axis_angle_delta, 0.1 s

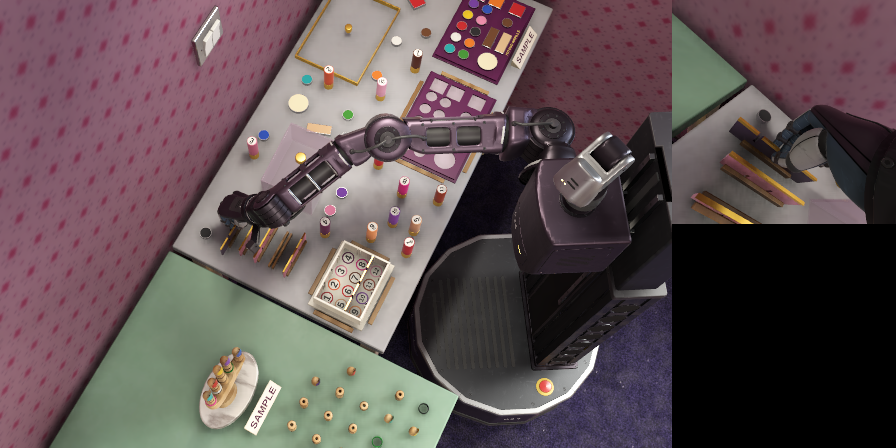R 699 -107 40, 0 0 -100, 86 -50 0, 1, tips 12 31 105, 20 45 105, 5 45 106, -8 34 55, -18 33 50. Base. Camera 540 567 1801, -3 -35 -94, -100 5 2

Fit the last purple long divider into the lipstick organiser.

position: 0.0 0.1 0.5; gripper: 0.0; thumb: 0.1 0.4 -0.2; index: 0.0 -0.1 -0.1; middle: 0.0 -0.3 -0.2; ring: 0.0 0.0 0.0; little: 0.0 0.0 -0.1
base: 0.0 0.0 0.0
